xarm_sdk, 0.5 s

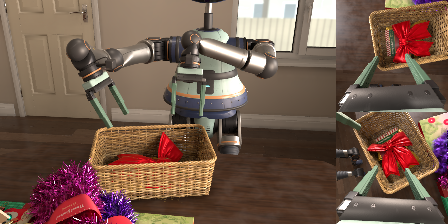R 606 -261 194, 8 47 -88, 93 -35 -10, 78. L 533 -51 192, 45 -1 -89, 11 -99 7, 77. Camera 1532 13 618, -91 -12 -39, -12 99 -1
right.set_servo_cartesian([605.8, -260.6, 194.0, -173.3, -27.8, 66.5])
right.set_gripper_position(829)
left.set_servo_cartesian([532.7, -51.1, 191.7, 175.6, -26.2, 8.1])
left.set_gripper_position(820)

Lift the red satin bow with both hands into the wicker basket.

right.set_servo_cartesian([596.1, -315.9, 215.4, -173.2, -27.6, 66.5])
left.set_servo_cartesian([505.8, -10.9, 212.9, 176.2, -25.9, 7.8])
left.set_gripper_position(850)
